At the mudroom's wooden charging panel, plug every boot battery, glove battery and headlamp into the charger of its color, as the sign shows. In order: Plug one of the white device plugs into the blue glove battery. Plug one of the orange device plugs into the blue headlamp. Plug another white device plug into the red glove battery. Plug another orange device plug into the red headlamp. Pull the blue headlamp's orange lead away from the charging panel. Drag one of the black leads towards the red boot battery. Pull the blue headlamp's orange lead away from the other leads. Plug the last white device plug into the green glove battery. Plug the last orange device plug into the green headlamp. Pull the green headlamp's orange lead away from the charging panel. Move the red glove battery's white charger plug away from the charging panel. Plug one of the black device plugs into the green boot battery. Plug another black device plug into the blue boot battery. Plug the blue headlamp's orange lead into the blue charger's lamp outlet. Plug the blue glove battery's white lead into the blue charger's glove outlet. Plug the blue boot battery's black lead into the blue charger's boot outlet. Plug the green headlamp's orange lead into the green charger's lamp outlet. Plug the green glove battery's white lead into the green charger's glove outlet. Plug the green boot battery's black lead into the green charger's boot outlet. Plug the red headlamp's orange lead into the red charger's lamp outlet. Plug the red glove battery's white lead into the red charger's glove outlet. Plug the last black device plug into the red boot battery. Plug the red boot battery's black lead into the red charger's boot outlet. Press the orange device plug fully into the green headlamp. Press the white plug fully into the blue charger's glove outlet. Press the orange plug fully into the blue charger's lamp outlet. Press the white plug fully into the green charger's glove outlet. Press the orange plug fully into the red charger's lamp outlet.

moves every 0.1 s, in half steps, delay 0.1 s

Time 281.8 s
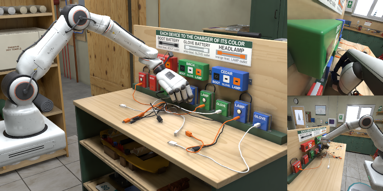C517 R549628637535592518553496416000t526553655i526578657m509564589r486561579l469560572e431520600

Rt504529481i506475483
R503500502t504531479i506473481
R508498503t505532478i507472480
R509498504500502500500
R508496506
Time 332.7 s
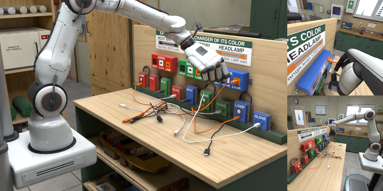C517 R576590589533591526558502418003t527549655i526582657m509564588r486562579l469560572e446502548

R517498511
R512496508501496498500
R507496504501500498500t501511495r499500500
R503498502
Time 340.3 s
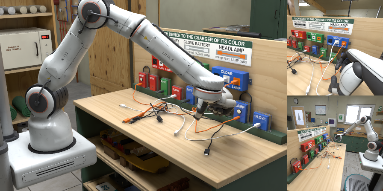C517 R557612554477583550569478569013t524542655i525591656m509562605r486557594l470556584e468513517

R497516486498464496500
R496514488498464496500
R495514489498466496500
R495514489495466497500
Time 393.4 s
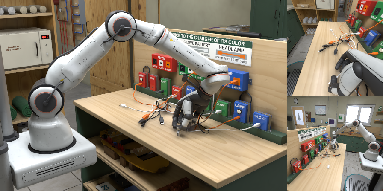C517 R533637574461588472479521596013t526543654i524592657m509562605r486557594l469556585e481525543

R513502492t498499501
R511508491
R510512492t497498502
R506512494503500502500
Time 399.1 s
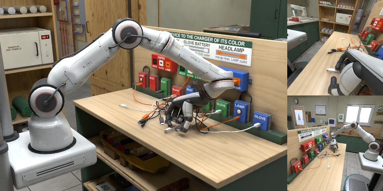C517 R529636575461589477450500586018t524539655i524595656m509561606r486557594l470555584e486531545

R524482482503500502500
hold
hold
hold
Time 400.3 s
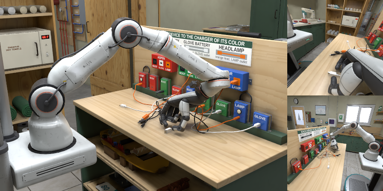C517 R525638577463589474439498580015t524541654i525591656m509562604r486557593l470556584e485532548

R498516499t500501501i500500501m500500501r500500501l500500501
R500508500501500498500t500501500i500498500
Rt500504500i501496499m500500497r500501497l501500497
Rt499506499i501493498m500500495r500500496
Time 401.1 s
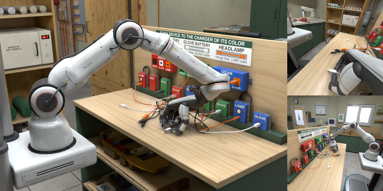C517 R525641577464590474440498580003t526549652i526583654m509562598r486557587l470557579e486532549

Rt499504500i500497500m500500496r499501496l500501497
Rt499504500i500497500m500500496r499501496l500501497
Rt499509498i501492497m500501497r499501497l500501497
Rt501516493i503485492m500502498r500502498
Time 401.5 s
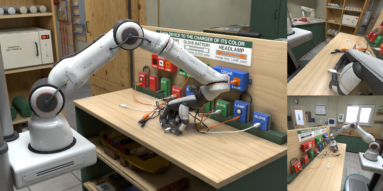C517 R525641577464590474440498580000t526551652i526581654m509562592r486558583l469558575e486532549

Rt501519491i503483490m500502498r500502498
R496500499t502521490i504481489r500502498
R496494499m500500499l500501499
R496484499t501521490i504480489m500500499
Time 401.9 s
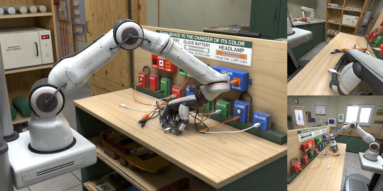C517 R525640577464590474440498580000t526553653i526581655m509564590r486560580l469559573e486532549

R497474498t501519491i504481490
R493468496t500515493i503484492m500501498r499502498l500500499
R493474496t499511495i502488494m500501497r499501497l500501498
R495486497t500508496i502491495r500501498
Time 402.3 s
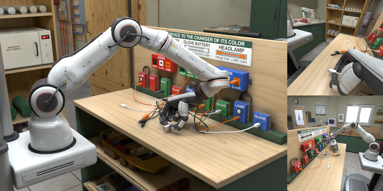C517 R524635577464590474439498580000t526553654i526581656m509564588r485562579l468560572e483529548

Rt500508496m500499500l501500500
Rr500500501
hold
R498496499503508499500
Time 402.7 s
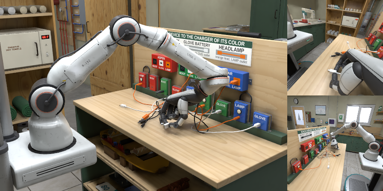C517 R524634577463590474439498580000t525553653i526581656m509564588r486561578l468560571e483529548

R500490500507520500500
R499484497512530501500t501509496i502490495m500500501l501499501
R498482499514534500500t500508496i501491495
R497484498514536500500t500509496i501490495
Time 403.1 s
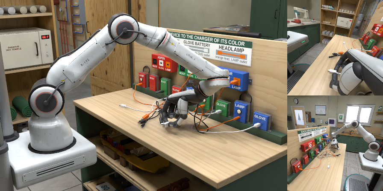C517 R524632577460591486453493588000t526553653i526581656m509564588r486561579l469560572e481525542

R498484499512536501500
R498484499512534501500
R497484501512534501500t501512494i502488493
R496482499510536499500
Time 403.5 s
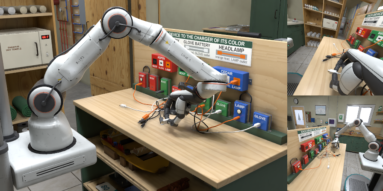C517 R524629578458591505478484596000t525552653i526581656m509564589r486561579l469559572e476519536

R498482499509536501500t501509496i502490495
R500484500509534501500t501512494i502488493
R499484502509534501500t502514493i503486492
R499482502509536501500t502517491i503484490
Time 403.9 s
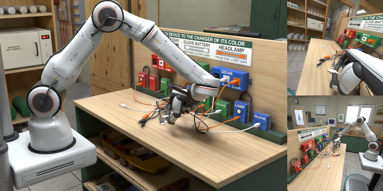C517 R524626579461590522504478597000t525553653i526581656m509564589r486561579l469559572e470513531

R499482502507536500500t502519490i504481489
R499484504507536500500t503521489i505479487
R501482506506536502500
R504482505504536501500t503523488i505478487
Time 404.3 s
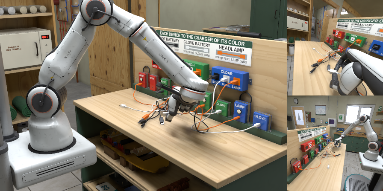C517 R525622581469588537531473591000t525553654i526581656m509564589r486561579l469559572e461507529

R503482507504536498500
R503482507503536499500
R504482508503536499500
R506480509503536499500
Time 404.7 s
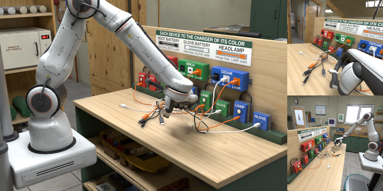C517 R527619583480586546554471579000t525553654i526581656m509564589r486561579l469559572e451502529

R506480509501536498500
R507480512501536498500
R507480514501536498500
R507478514501536498500
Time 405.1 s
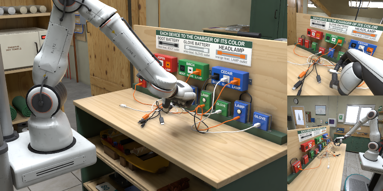C517 R529615586493586551573470561000t525553654i526581656m509564589r486561579l469559572e439497531

R507476514500536500500
R508476517500536500500
R507474522501536503500
R505474525501536506500
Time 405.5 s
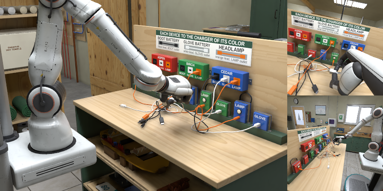C517 R532610590507586551587470539000t525553654i526581656m509564589r486561579l469559572e426495532

R503474528503536507500
R500478532503534509500
R498478532504532512500
R498480532505530518500
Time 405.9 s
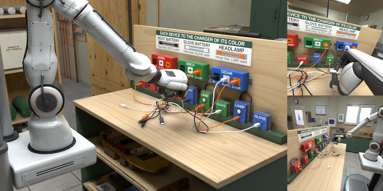C517 R533605596514585551596476513000t525553654i526581656m509564589r486561579l469559572e417494531

R499480531507530519500
R503478528508528520500
R502478526509526523500
R504478522509526523500
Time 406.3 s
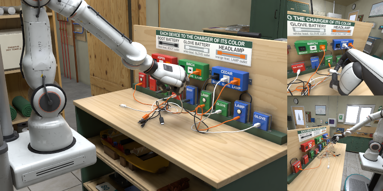C517 R533601603513584552599491491000t525553654i526581656m509564589r486561579l469559572e415494530

R500480522510524524500
R496482524511522527500
R493484524513520528500
R494486523513520528500
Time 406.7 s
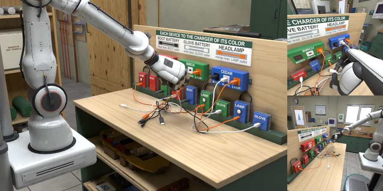C517 R532597608507582557595511472000t525553654i526581656m509564589r486561579l469559572e416494531

R493486522511518529500
R491486520513516531500
R491488520514516529500
R492488519514514529500
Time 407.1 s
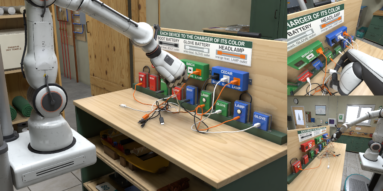C517 R530594613498576565586535462000t525553654i526581656m509564589r486561579l469559572e419494533

R495488518516514530500
R498488518516514530500
R498490518516512530500
R498490518516512530500
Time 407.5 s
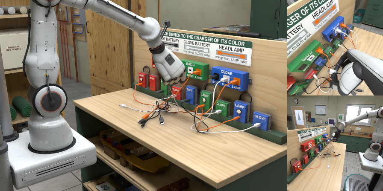C517 R529591619490567574571557458000t525553654i526581656m509564589r486561579l469559572e424495536

R499490516518512531500
R500492517518510531500
R505492518518510531500
R509494516518510531500
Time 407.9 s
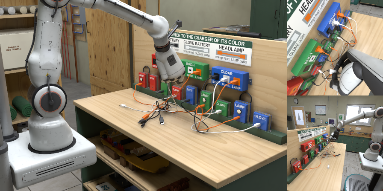C517 R528589623483554583551576461000t525553654i526581656m509564589r486561579l469559572e431496538

R510496514519510529500
R511496512520510531500
R512496511520510531500
R513498509520508528500
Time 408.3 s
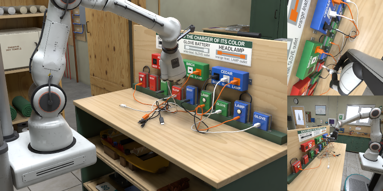C517 R530587627480537591528591469000t525553654i526581656m509564589r486561579l469559572e440498541

R512500511520508528500
R512502511521508529500
R512502511521508529500
R515504510520506528500
